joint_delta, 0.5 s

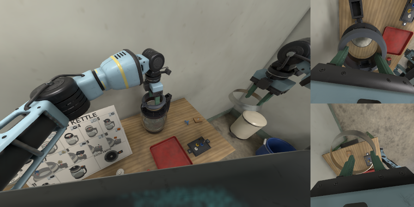R joints 89 79 -69 99 -91 102 -84, 397 -499 301, 0 -1 -100, -97 -24 0, 46. L joints 95 -2 -83 61 84 -95 -12, 505 -51 249, -1 -1 -100, -96 -26 1, 75. Torso joints 511. Base. Camera 101 -10 637, 69 -8 -72, -12 -99 0

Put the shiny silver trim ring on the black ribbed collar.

L488501495500492509499535 B500500500
